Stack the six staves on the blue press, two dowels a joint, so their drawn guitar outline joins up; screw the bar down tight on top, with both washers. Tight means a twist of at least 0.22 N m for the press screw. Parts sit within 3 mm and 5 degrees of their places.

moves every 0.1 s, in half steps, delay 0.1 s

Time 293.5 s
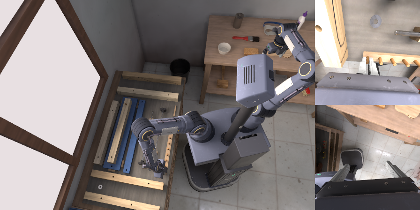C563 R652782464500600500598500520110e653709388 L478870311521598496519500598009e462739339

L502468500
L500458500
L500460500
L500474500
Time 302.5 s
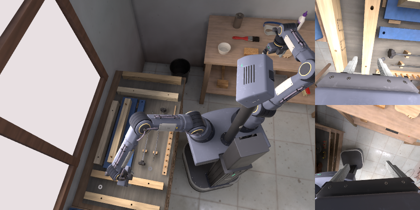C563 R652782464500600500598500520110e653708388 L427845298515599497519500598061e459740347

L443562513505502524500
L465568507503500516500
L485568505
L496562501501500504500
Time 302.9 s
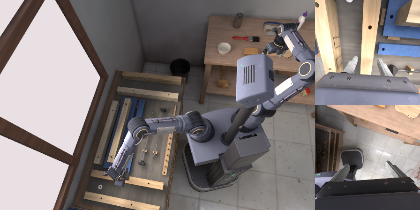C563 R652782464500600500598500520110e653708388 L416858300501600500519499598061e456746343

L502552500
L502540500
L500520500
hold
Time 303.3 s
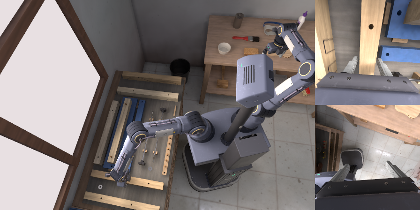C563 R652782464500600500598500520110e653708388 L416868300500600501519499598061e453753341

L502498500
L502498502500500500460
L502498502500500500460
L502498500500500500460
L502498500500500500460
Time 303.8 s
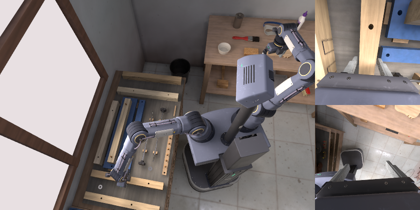C563 R652782464500600500598500520110e653708388 L416869300500600500519499598054e452754341

L502498500500500500490
L502498500500500500490
L502498500500500500490
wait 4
L502484500
L502466500
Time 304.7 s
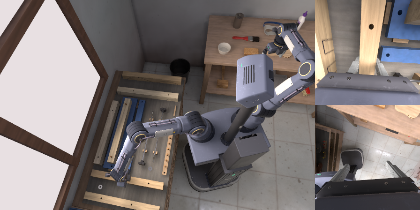C563 R652782464500600500598500520110e653708388 L416869300500600500519500598044e452754341

L500438500
L500420500
L502426500
L502450500
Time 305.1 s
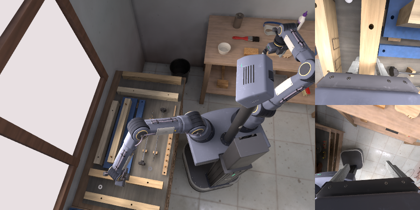C563 R652782464500600500598500520110e653708388 L416856300500600500519500598044e455747343

L500474500
hold
hold
hold
L502482508500504500500
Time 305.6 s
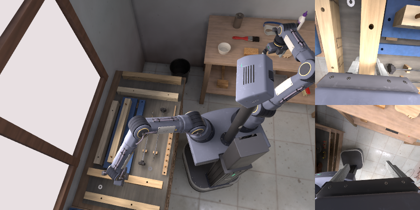C563 R652782464500600500598500520110e653708388 L416852300500600500519500598044e457744344

L498466521500510500500
L494444542500522502500
L491432559500530502500
L487440572500536500500
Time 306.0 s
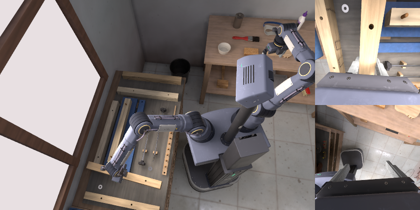C563 R652782464500600500598500520110e653708388 L415845306500600500530500595044e459739347

L488460576500538500500
L488478576500538500500
L488482576500538502500
L486486576502538500500
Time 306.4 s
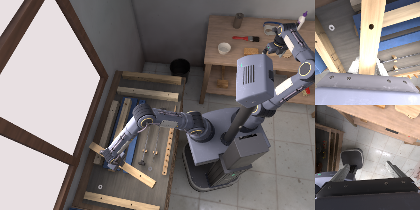C563 R652782464500600500598500520110e653708388 L412838321500600500555500583044e464732353

L488488576502538500500
L488490574500536502500
L488490576500536502500
L488490574500538502500
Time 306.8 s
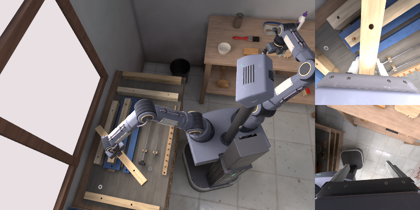C563 R652782464500600500598500520110e653708388 L409837337500600500576500565044e466729358

L488488576502538500500
L488488574502538500500
L488490574500538502500
L488490576500538502500
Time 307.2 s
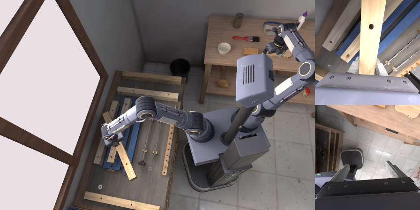C563 R652782464500600500598500520110e653708388 L406836353500600500592500540044e466728362

L488488576502536500500
L486488574502538500500
L488490574500538500500
L488492574500538502500
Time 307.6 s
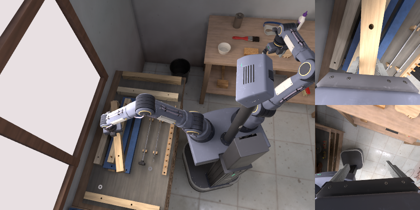C563 R652782464500600500598500520110e653708388 L403834369500600500599500513044e466729366

L488494574502536502500
L489504569502534500500
L493516556500530500500
L497524535500518502500
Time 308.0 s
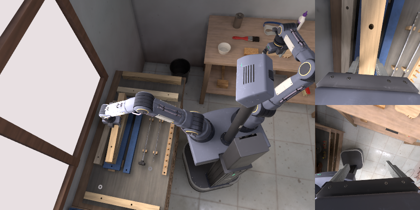C563 R652782464500600500598500520110e653708388 L400836384500600500599499486044e464732370

L500526510
L502514498502500500500
hold
hold
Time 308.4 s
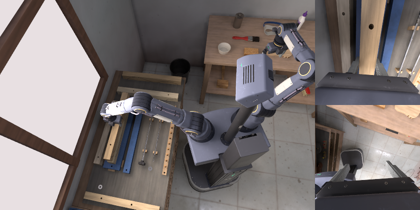C563 R652782464500600500598500520110e653708388 L399841387500600501598500481044e461735372

hold
L504494497
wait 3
L502502500500502500500
L504512499
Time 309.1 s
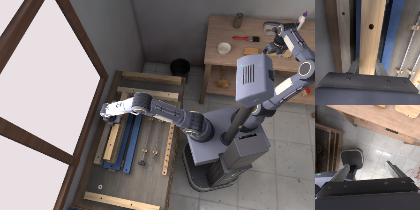C563 R652782464500600500598500520110e653708388 L400841387500600500598500481044e461735372

L504518499
L504516497
L502508500
hold
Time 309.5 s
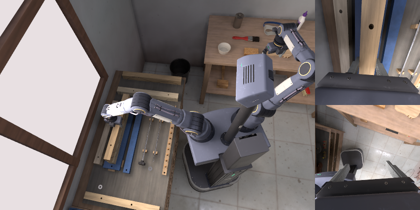C563 R652782464500600500598500520110e653708388 L400845387500600499598500480044e459737373

hold
hold
hold
L504488499
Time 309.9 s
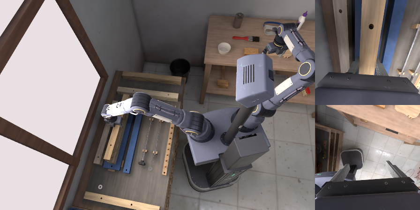C563 R652782464500600500598500520110e653708388 L400846387500600499598500480044e459738373

L504482499
L502474498
L502472498
L502472500
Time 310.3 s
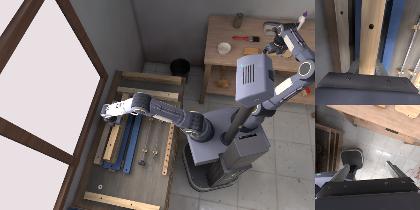C563 R652782464500600500598500520110e653709388 L400843387500600501598500480044e460736372

L504478499
L502484498
L502490498
hold
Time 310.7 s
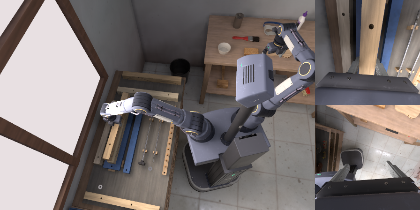C563 R652782464500600500598500520110e653708388 L400840387500600500598500480044e461735372

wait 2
L504500499
L504508499502498502500
L502514500
L502514498502498502500
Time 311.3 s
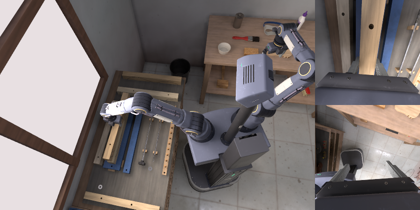C563 R652782464500600500598500520110e653708388 L400841387500600501598500481044e461735372

L502514498
L504512497
L504504499500500500500
L504496499
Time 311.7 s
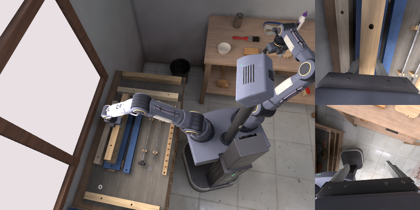C563 R652782464500600500598500520110e653708388 L400846387500600502598501482044e459737372

hold
hold
hold
L502500500
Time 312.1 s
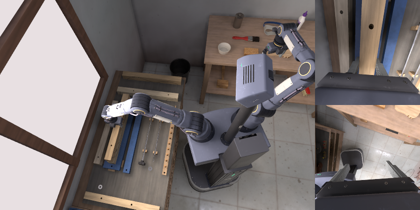C563 R652782464500600500598500520110e653708388 L400846387500600502598500481044e459737372

L502506500
L502510498
L502512498500500500516
hold
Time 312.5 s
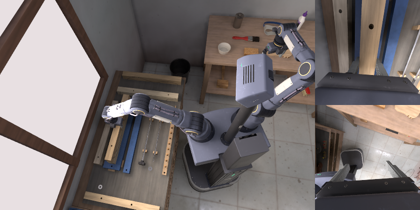C563 R652782464500600500598500520110e653708388 L400848387500600502598500481044e458738372

L502498500
hold
hold
hold
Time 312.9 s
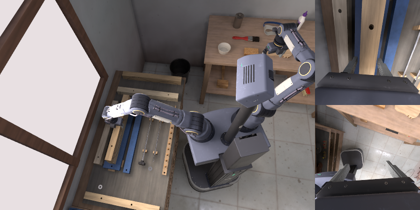C563 R652782464500600500598500520110e653708388 L400849387500600502598500481060e458739373

L502496498
L502482498
L504464497500500500468
L512442500500496500500
L526434499500488500500
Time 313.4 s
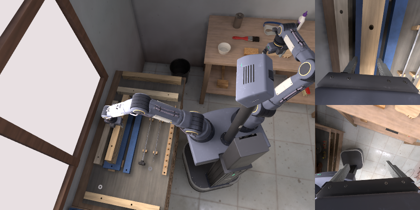C563 R652782464500600500598500520110e653708388 L399845387500600502598500481060e459737372

L549454499498476500500
L571486499494466499500
L582504501494462499500
L584510500494462499500
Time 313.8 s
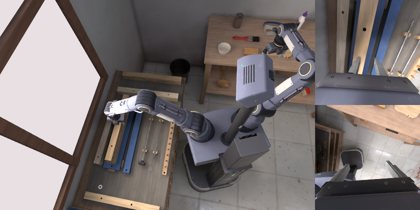C563 R652782464500600500598500520110e653708388 L409837387500600500600500497034e467728372

L585514498494460499500
L583516498494460499500
L586518500493460497500
L584520500495460497500
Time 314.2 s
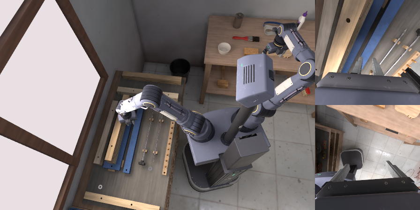C563 R652782464500600500598500520110e653708388 L426840387500600495597501526028e474722374

L581522499495460497500
L581520499495462497500
L584520500495462497500
L586522502495460495500
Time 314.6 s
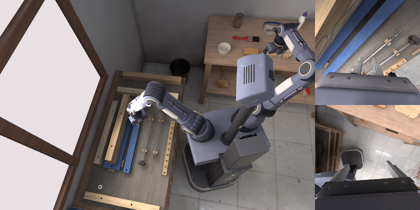C563 R652782464500600500598500520110e653708388 L443845388504600492585501552028e478719376

L584522500495460495500
L586522500495460495500
L586522500497460494500
L586522502497460494500
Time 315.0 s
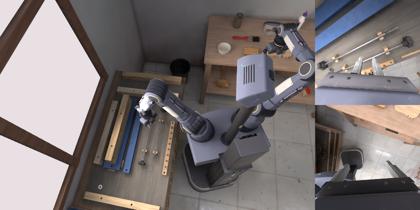C563 R652782464500600500598500520110e653708388 L461849388509599491567501574028e481718379

L584522502497460494500
L586522502497460494500
L584520500499460494500
L582520501499462494500
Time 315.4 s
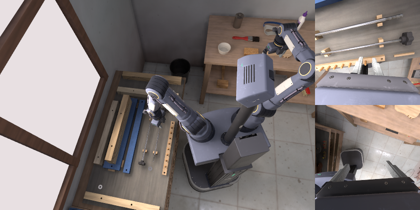C563 R652782464500600500598500520110e653708388 L479854389515598492542501591028e481720385

L565516502499470496500
L547512501499478496500
L524506499502488498500
L510502498
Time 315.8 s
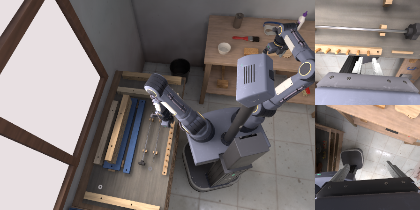C563 R652782464500600500598500520110e653708388 L492858389520598495521501598028e479723389

hold
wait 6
L500500498
hold
hold
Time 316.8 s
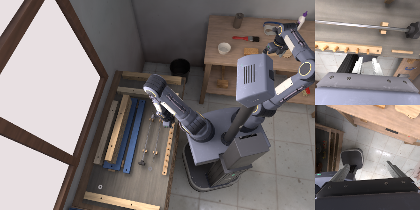C563 R652782464500600500598500520110e653708388 L494859389520598496519500598028e478723388

hold
L500512498
L500524498
L502538500
L502544500
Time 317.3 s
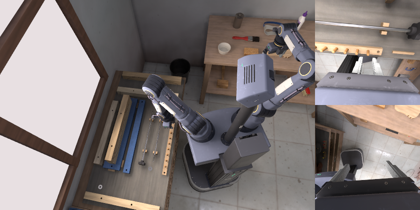C563 R652782464500600500598500520110e653708388 L493861389520598496519500598028e475726390

L500540500
L500530498
L502516498
L502504498
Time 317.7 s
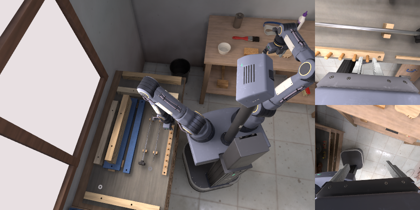C563 R652782464500600500598500520110e653708388 L493869389520598496519500598028e467735394

hold
L500498498500500500472
hold
hold
hold
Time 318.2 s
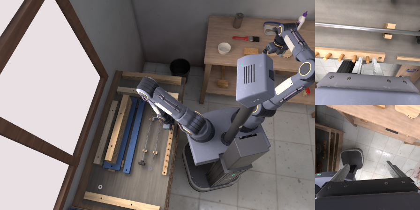C563 R652782464500600500598500520110e653708388 L494870389521598496519500598028e467736394

hold
hold
L502496500
L500482498
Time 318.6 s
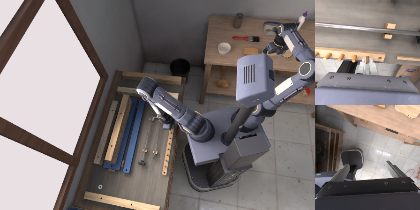C563 R652782464500600500598500520110e653708388 L494870389521598496519500598009e467736394

L500466498
L502458498
L502460498
L502476498
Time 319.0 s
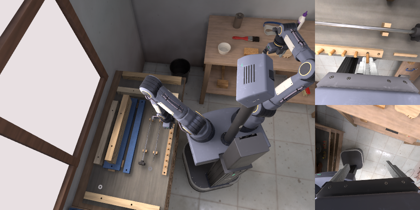C563 R652782464500600500598500520110e653708388 L493863389520598496519500598009e472729392

hold
hold
hold
L500482498
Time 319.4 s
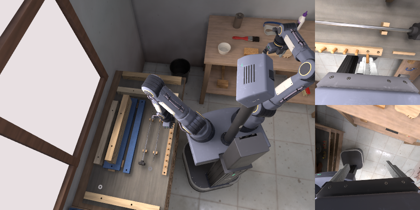C563 R652782464500600500598500520110e653708388 L494861389521598496519500598009e475726390

L496462499
L474448505
L447444510
L418450516
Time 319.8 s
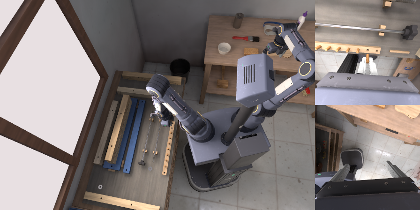C563 R652782464500600500598500520110e653708388 L490853390520598496519500598009e482720386

L398462520
L392470523
L392470523
L390468523
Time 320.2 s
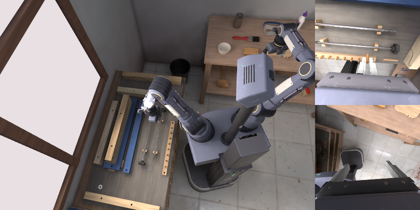C563 R652782464500600500598500520110e653708388 L469845395521598496519500598009e485716381

L392470523
L388468524
L390468523
L394468522
